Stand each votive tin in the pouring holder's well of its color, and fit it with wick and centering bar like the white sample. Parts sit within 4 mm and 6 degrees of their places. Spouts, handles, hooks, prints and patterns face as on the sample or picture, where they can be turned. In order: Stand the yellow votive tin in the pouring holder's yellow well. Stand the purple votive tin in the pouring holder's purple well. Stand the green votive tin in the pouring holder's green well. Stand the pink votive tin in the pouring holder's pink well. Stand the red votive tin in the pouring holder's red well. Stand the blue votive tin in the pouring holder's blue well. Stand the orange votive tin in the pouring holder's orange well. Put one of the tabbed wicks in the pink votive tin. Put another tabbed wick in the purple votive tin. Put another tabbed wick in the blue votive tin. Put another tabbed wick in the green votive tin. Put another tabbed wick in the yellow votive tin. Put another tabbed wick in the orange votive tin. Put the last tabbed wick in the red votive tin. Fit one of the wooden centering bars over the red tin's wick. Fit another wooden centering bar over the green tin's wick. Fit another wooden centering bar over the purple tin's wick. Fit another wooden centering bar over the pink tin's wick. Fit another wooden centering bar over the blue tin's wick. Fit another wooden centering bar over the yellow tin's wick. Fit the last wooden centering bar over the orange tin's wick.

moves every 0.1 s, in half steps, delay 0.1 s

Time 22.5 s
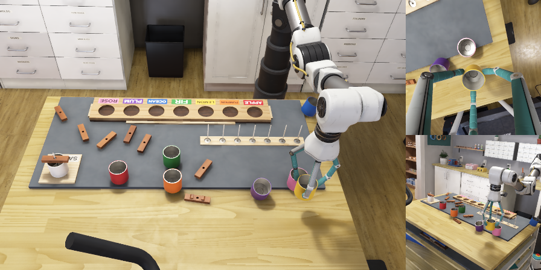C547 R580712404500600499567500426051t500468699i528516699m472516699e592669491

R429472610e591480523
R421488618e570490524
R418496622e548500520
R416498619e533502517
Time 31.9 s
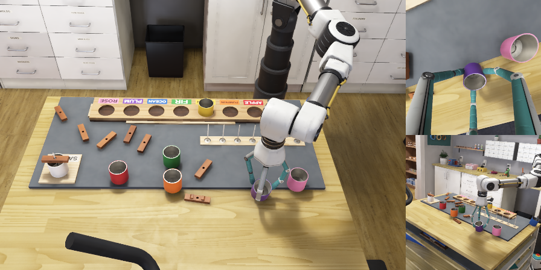C547 R553732413500600500567500426052t500469699i529517700m471516699e604651488

hold
R499486504
R499468504
R486450513
R467442531496500499500
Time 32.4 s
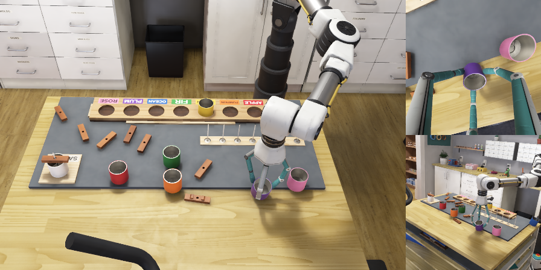C547 R552729413500600500567500426052t500469699i529517700m472516699e604650488

R439448553
R418462570494500499500
R403474583492500500500
R395482589492500500500
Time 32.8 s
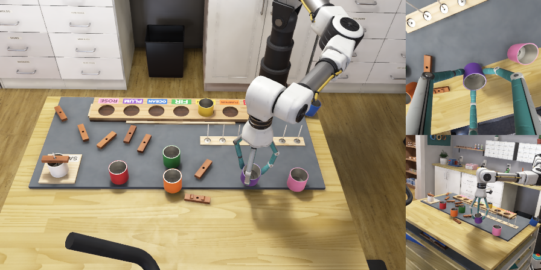C547 R542722421501600497567497426052t500469699i529517700m472516699e606647488

R393488591492500500500
R393490591492500500500
R393492591491500502500
R393492591493500502500
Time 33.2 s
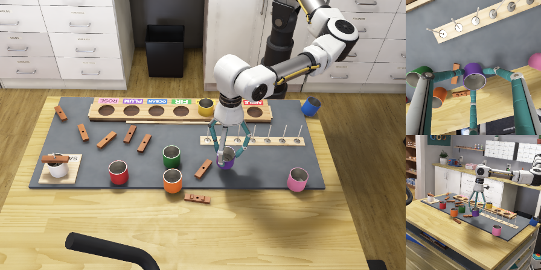C547 R524720436501600491567493426052t500469699i529517700m472516699e603649487

R393492589493500502500
R393492589494500500500
R393492591492500500500
R393490591492500500500
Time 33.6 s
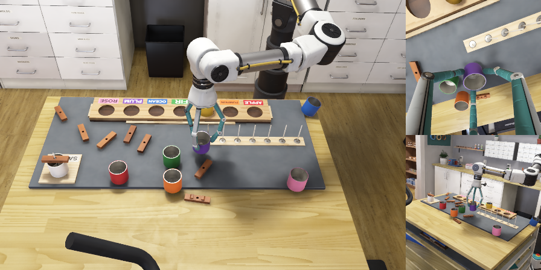C547 R505719450500599487567490426052t500469699i529517700m472516699e594650485

R393490591492500500500
R393492589492500500500
R393492589492500500500
R395492589491500502500
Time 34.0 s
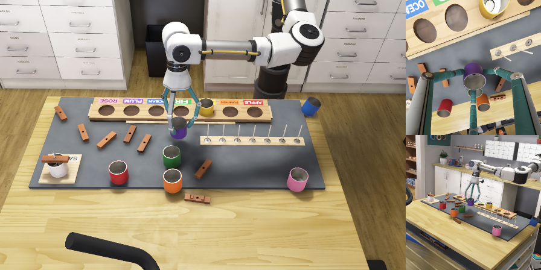C547 R487718465501598481567486427052t500469699i529517700m472516699e578650483

R395492591491502502500
R395492591491500502500
R393492591492500500500
R393492589492500500500
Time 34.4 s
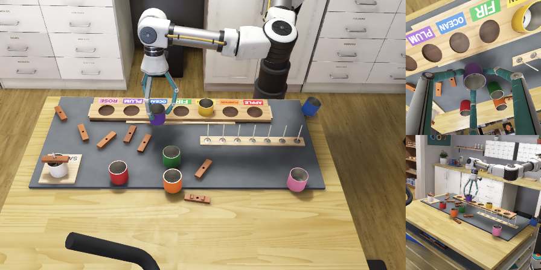C547 R468717479500597476567482428052t500469699i529517700m472516699e560649484

R398498586492500500500
R405504581493500502500
R423512567493500502500
R447520547
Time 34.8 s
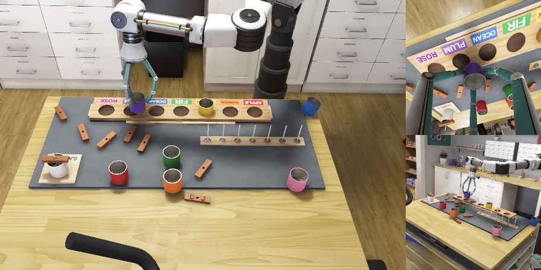C547 R451718493500596472567479429052t500469699i529517700m472516699e539643488

R470520528
hold
hold
R501498502
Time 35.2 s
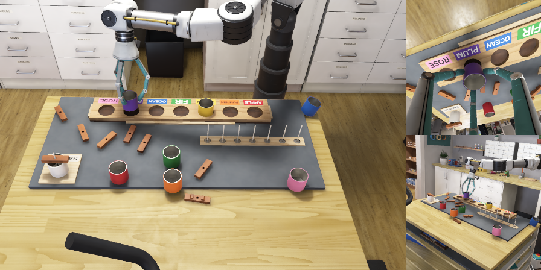C547 R445721497500595470567478429052t500469699i529517700m472516699e530640492

hold
hold
R504504501500500498500
R506514500503500497500
R506524500
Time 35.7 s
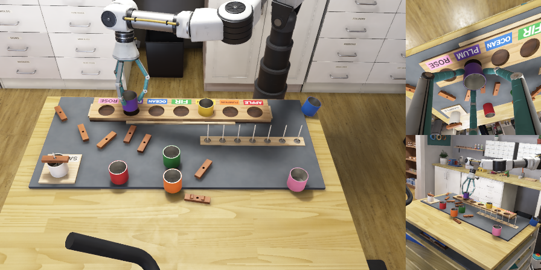C547 R445721497500596471567478429052t500469699i529517700m472516699e530640492

R504528501502500499500
R502526500
R503522503
R501516502
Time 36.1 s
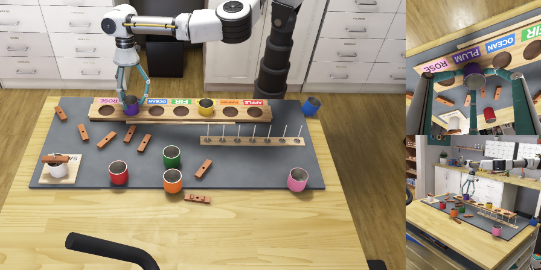C547 R445726497501596472567478429052t500469699i529517700m472516699e529640492

hold
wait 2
R504498501
hold
Rt500502499i496498499m503498499
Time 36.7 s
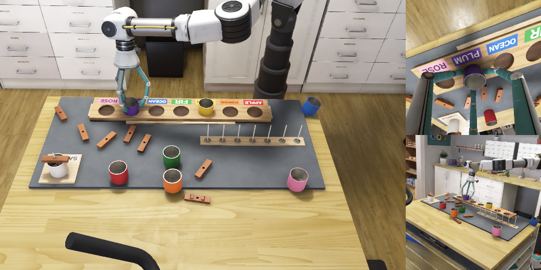C547 R445728497501596472567478429052t500469699i529517699m472516699e529640492

Rt500501500i499499500m501499500
Rt500499500i501500500m499500500
Rt500499500i501501500m499501500
Rt500498500i502501500m498501500
Rt500497500i502501500m498502500
Rt500494500i505503500m495503500
Rt500494500i504502500
hold
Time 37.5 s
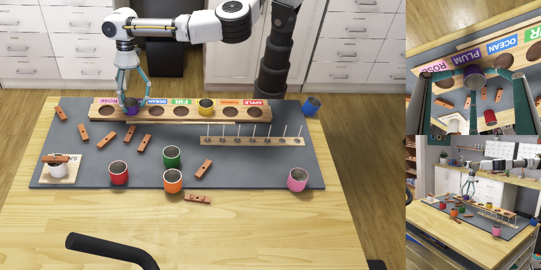C547 R446728497501596472567478429061t500464699i532519700m468518700e529640492

hold
R501494502
R502478507
R501460513
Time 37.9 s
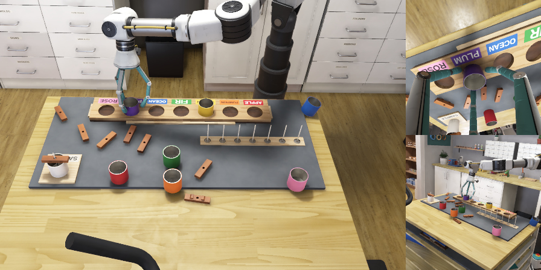C547 R446728497501596472567478429067t500460699i535520700m465520699e529640492

R503446513
R507438506502500500500
R521436481504500499500
R539436452508500500500t500499500
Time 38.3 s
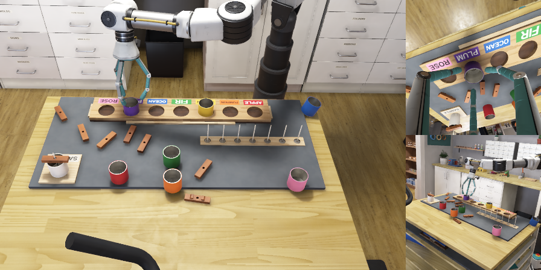C547 R446720499501596473567479429067t500460699i535520700m465520699e530640492

R556446423510500500500
R568458404513500499500
R574472395515500500500
R575480391515500500500
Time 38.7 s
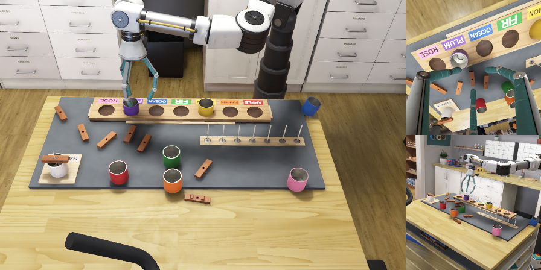C547 R455711486501598479567484427067t500459699i535520700m465520699e541644487

R575484391515500500500
R575484391514500501500
R575486391512500501500
R575490391512500501500
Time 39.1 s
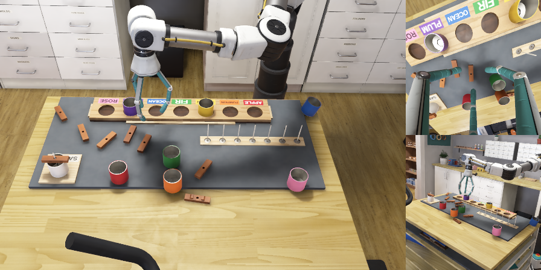C547 R467709467500599489567491426067t500459699i535520700m465520699e555648484

R574502393513500499500
R571516396513500499500
R559538414511500499500
R545556435508500500500
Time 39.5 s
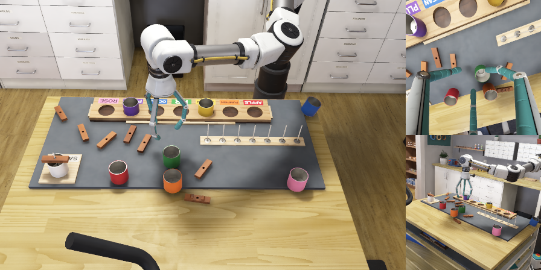C547 R480710449500600497567498426067t500459699i535520700m465520699e563649483

R528558462
R515548483
R505528497
R501512502
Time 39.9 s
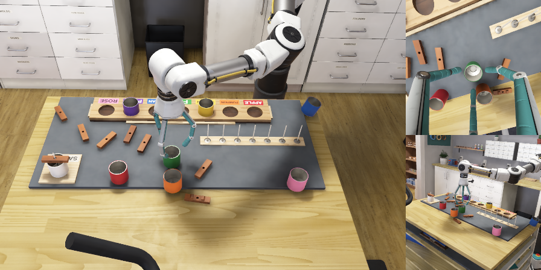C547 R485720442500600500567500425067t500459699i535520700m465520699e565652484

R499502504500500500500
hold
hold
hold
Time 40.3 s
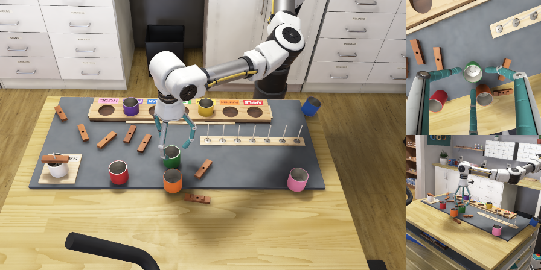C547 R485721442500600500567500425067t500459699i535520700m465520699e565653484

R499502506
R499514506
R499526506
R499534506
R499536506
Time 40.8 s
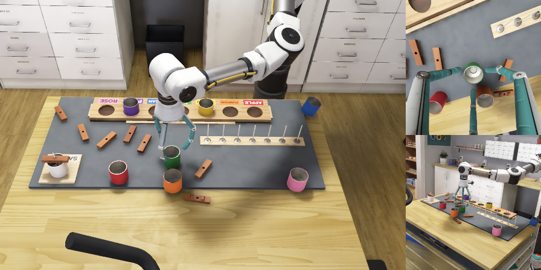C547 R485723442500600500567500425067t500459699i535520700m465520699e565654484

R499534504
R499526504t500505500i495497500m505497500
Rt500511500i490494500m510495500
Rt500511500i489494500m511494500
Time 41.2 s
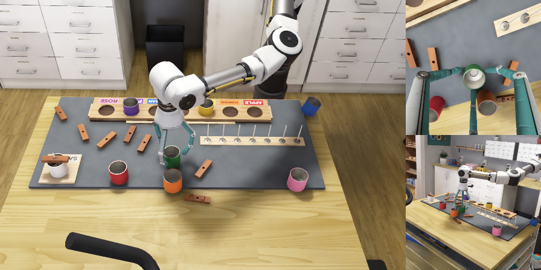C547 R484729442500600500567500425065t500461699i534519700m466519700e565657485

Rt500506500i496498500m504498500
Rt500502499i495497498m505497498
Rt500502499
hold
R501494504
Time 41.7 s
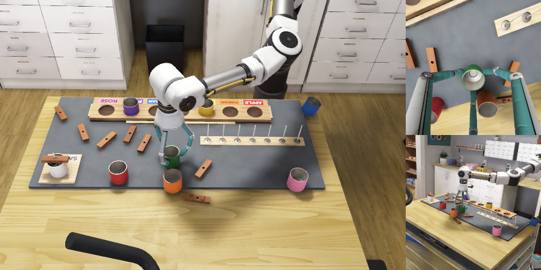C547 R484730442500600500567500425051t500468699i528515699m472516699e565657485

R501482504
R500462506
R502448523
R503442554
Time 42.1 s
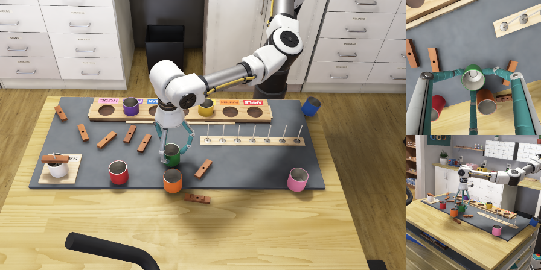C547 R484727443500600500567500426051t500468699i528515699m472516699e565656485

R509450587
R511462614
R513472629
R513480637
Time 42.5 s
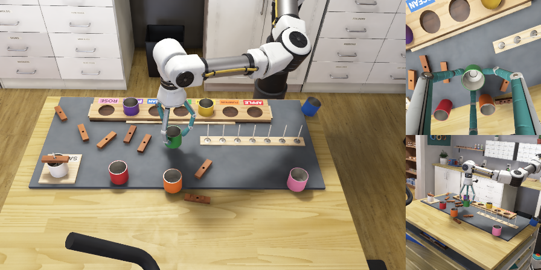C547 R486719457500600500567500425051t500468699i528515699m472516699e571656484

R514486640
R514490640
R514494633
R512500625
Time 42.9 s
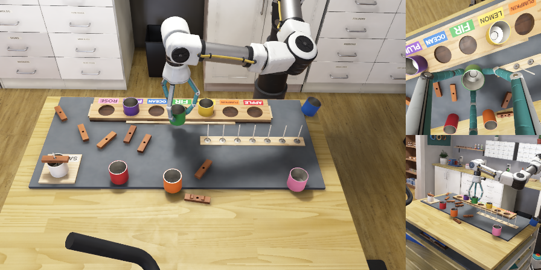C547 R488717480500600499567500425051t500468699i528515699m472516699e576660486

R509510603
R506518574
R503520544
hold
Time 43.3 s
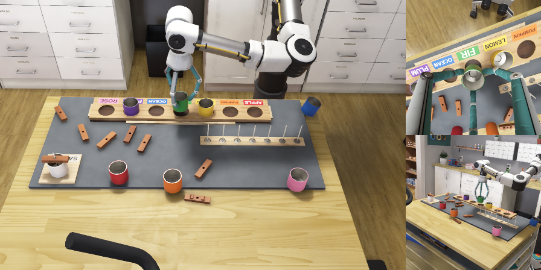C547 R489719496500600500567500425051t500468699i528515699m472516699e577664487

hold
hold
hold
R501504502
R501516502
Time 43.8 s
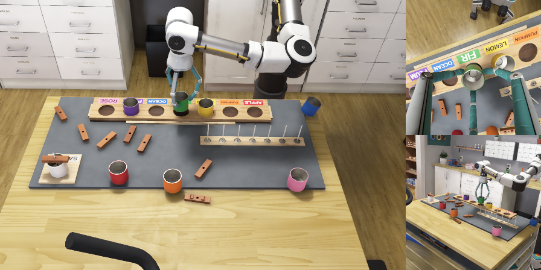C547 R490720498500600500567500425051t500468699i528515699m472516699e577665487

R501526502
R501530502
R501528502
R501524504
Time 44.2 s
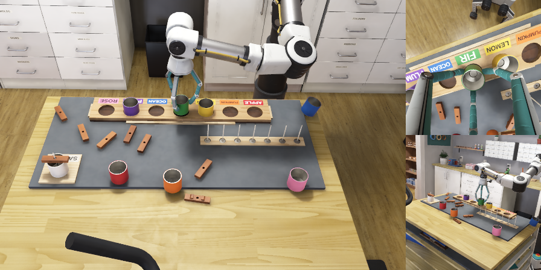C547 R490725498500600500567500425051t500468699i528515699m472516699e578666487

R499518504
hold
hold
hold
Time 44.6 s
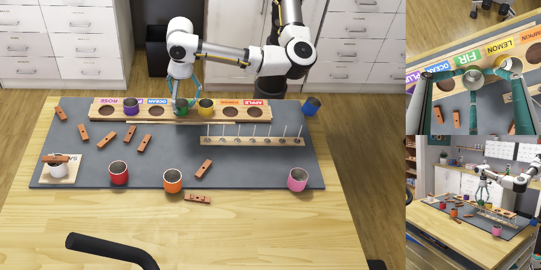C547 R490728498500600500567500425051t500468699i528515699m472516699e578667488

Ri496498499m504498499
Rt500501500i499499500m501499500
Rt500499500i501500500m499500500
Rt500498500i501501500m499501500
Rt500498500i502501500m498501500
Rt500498500i502501500m498501500
Rt500494500i505503500m495503500
Ri505503500
Ri504503500
Rm498501500
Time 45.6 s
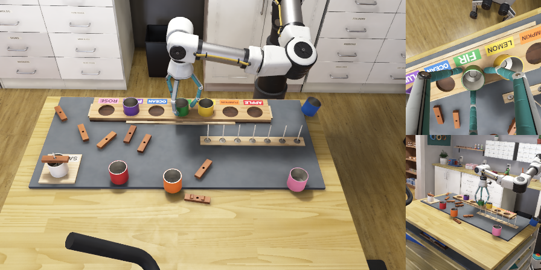C547 R490728498500600500567500425064t500461699i533519699m467519699e578667488

R501494504
R499478504
R501458502
R507438498
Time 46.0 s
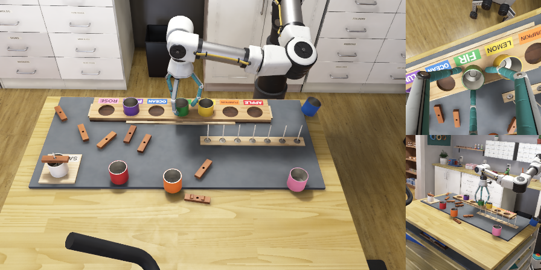C547 R490727498500600500567500425067t500460699i535520699m465520699e578667488

R517428488
R544432466
R570444443m500501500
R590464428
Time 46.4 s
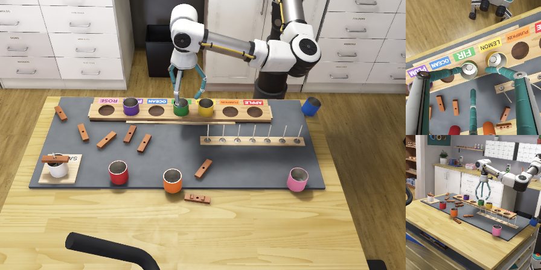C547 R494716494500600500567500425067t500460699i535520699m465520699e580664487

R602480421
R603492417
R603498417
R603502417
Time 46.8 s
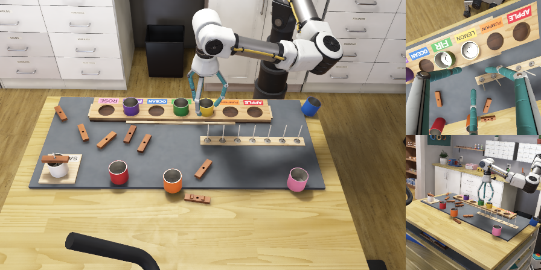C547 R511712480500600501567501425067t500460699i535520699m465520699e596662489

R603502417
R605502417
R605502417
R603502417
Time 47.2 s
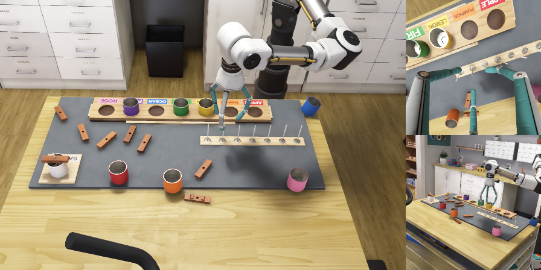C547 R530713465500600501567501425067t500460699i535520699m465520699e611661493

R604502415
R603502417
R603502417
R603502417498500501500
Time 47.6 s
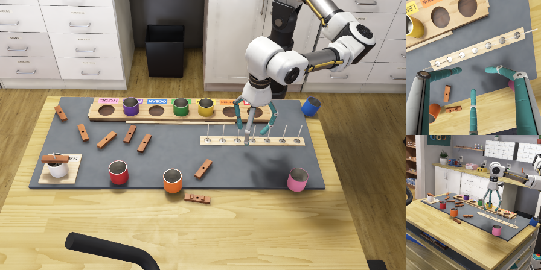C547 R548714450500600501567501425067t500460699i535520699m465520699e621658498

R603502417
R605504417
R603506417
R596512423
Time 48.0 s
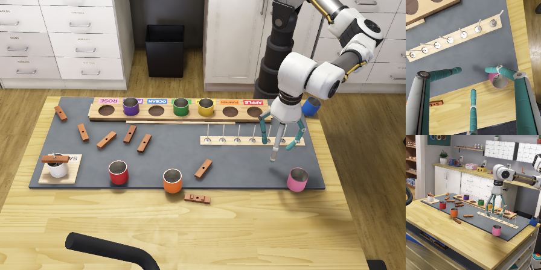C547 R566715435499600501567501425067t500460699i535520699m465520699e627656501

R585516431
R564524450
R541524469
R520518486
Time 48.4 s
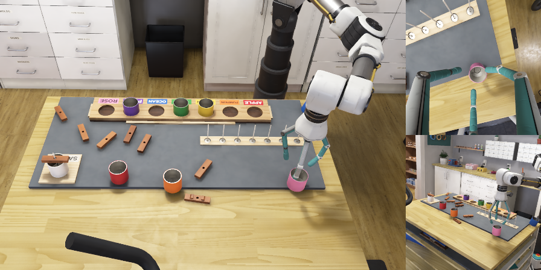C547 R580719424499600501567501425067t500460699i535520699m465520699e628654501

hold
hold
hold
hold
R499498504
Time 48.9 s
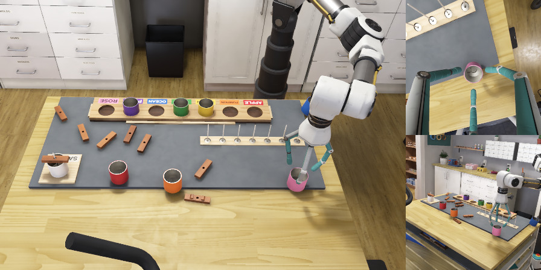C547 R581721422499600500567500425067t500460699i535520699m465520699e627655501

R499508504
R499520504500500498500
R499532504
R497536503
R499534504
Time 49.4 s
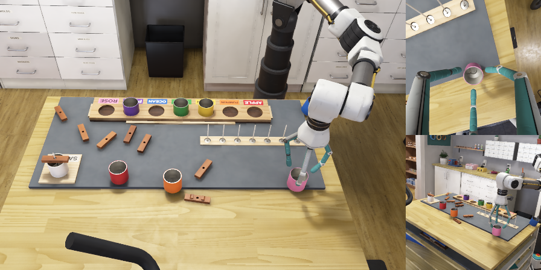C547 R581724422500600500567500425067t500460699i535520699m465520699e627656501

R499528504t500502500i498499500m502499500
R501518504t500508500i493496500m507496500
R499508504t500511500i490494500m510494500
Rt500511500i490494500m510494500
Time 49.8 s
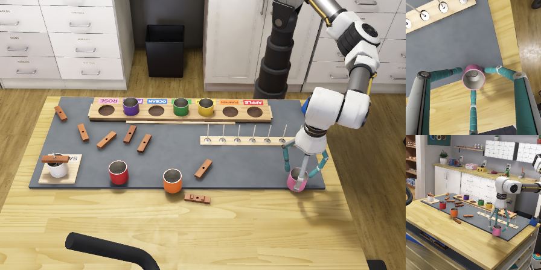C547 R581730422500600500567500425061t500463699i532519699m468519699e626659501

Rt500501500i498499500m501499500
Rt500503499i495497499m505497499
hold
R500494502
R500488502
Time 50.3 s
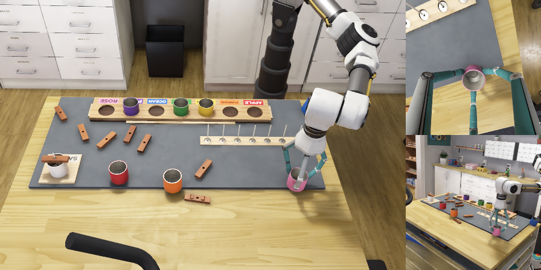C547 R581730422500600500567500425051t500468699i528516700m472516699e626660501

R497472503
R492454508
R464444520
R434444535
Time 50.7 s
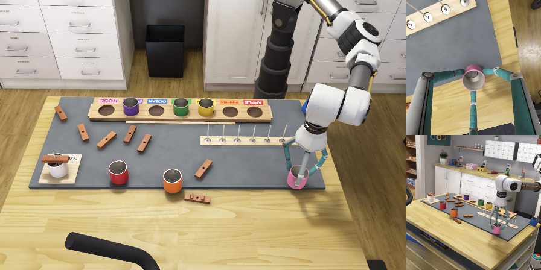C547 R580725423500600500567500425051t500468699i528516700m472516699e626658501

R403454548
R386466558
R377476562
R373482563
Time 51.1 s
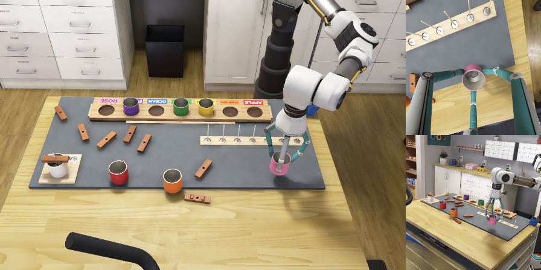C547 R564718430500600500567500425051t500468699i528516700m472516699e624657499

R373486563
R373486563
R372486565
R372486565
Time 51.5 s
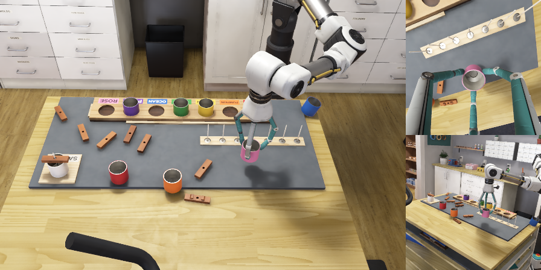C547 R542716440500600500567500425051t500468699i528516700m472516699e614660495

R372486565
R373486563
R373486563
R373484563
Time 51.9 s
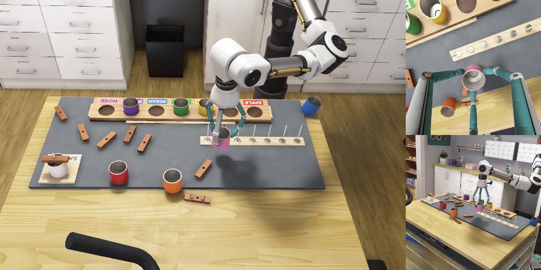C547 R520715451500600500567500425051t500468699i528516700m472516699e601662490

R373484563
R373484563
R372486565
R372486565
